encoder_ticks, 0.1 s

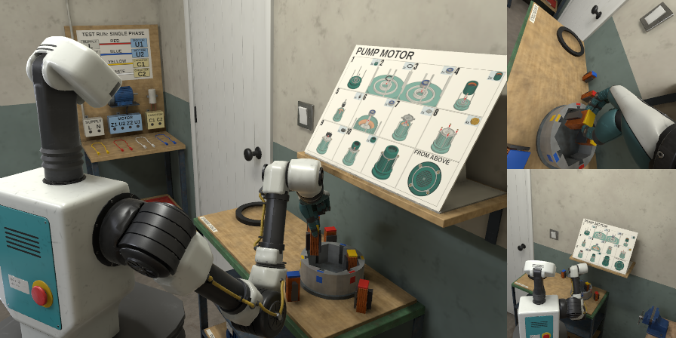R joints 37 14 119 19 -109 -17, 537 -282 168, 13 -20 -97, 92 39 5, 26, tips 15 25 124, 24 67 125, 6 67 125, -10 42 56, -22 42 51. Torso joints 326. Base. Camera -445 -608 693, 84 43 -33, 45 -89 -1
2469,2207,3399,2262,805,1853,26,15,25,124,24,67,125,6,67,125,-10,42,56,-22,42,51,326,0,0,2048

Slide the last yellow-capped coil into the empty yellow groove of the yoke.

2467,2219,3385,2298,798,1841,12,17,50,116,22,54,122,5,55,121,-10,42,56,-22,42,51,326,0,0,2048
